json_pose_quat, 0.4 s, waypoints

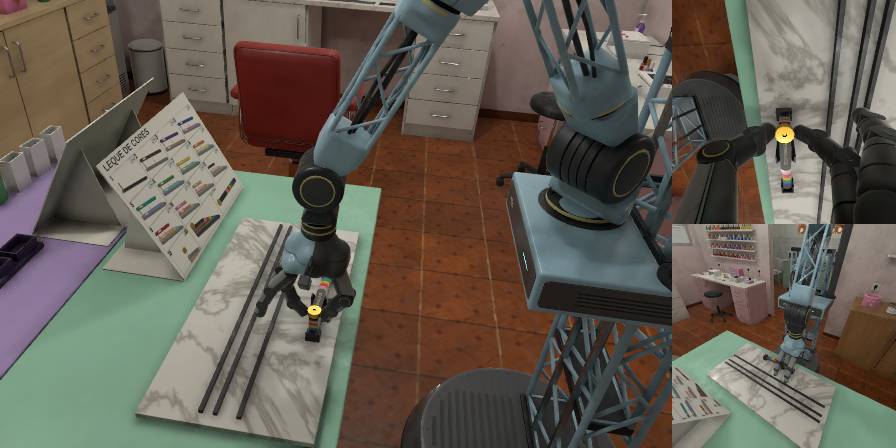R 538 212 86, 0 0 -100, 100 -10 0, 22, tips 0 -23 176, 30 96 175, 0 22 178, -30 96 175. Camera 421 944 778, 10 -82 -56, -99 -15 5
{"arm": {"position": [0.538, 0.212, 0.086], "rotation": [0.000, 0.741, 0.671, 0.002], "gripper": 0.022, "thumb": [0.000, -0.023, 0.176], "index": [0.030, 0.096, 0.175], "middle": [0.000, 0.022, 0.178], "ring": [-0.030, 0.096, 0.175]}}

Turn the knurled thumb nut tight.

{"arm": {"position": [0.538, 0.211, 0.105], "rotation": [0.000, 0.742, 0.671, 0.005], "gripper": 0.041, "thumb": [0.000, -0.034, 0.176], "index": [0.030, 0.111, 0.168], "middle": [0.000, 0.033, 0.178], "ring": [-0.030, 0.112, 0.166]}}
